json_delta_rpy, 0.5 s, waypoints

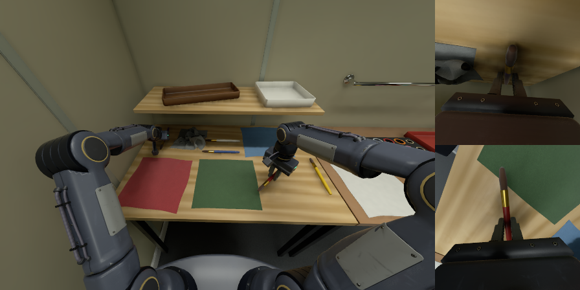R 416 -232 51, 0 0 -100, 76 65 0, 14. L 710 308 16, 71 1 -70, -2 100 0, 21. Base. Head 0 42. Camera 56 0 550, 74 0 -67, 0 -100 0

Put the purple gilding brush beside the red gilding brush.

{"right": {"position": {"x": 24.3, "y": 86.7, "z": 1.2}, "rotation": {"roll": -0.2, "pitch": -0.3, "yaw": -21.1}, "grip": 0.11}, "left": {"position": {"x": 0.6, "y": 0.4, "z": 0.0}, "rotation": {"roll": 0.0, "pitch": 0.2, "yaw": 0.0}, "grip": 0.11}, "head": {"pan": 0.0, "tilt": 0.1}}
